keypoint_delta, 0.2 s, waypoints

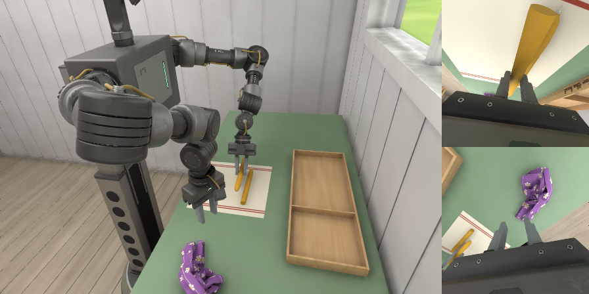R -78 554 544, 0 100 0, -71 0 -71, 36. L 34 682 893, -11 87 -48, 97 0 -23, 22. Base. Camera 746, -4 53 85, 100 7 0

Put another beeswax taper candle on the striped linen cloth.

R500500500 L493528492491499501503499500 B500500500
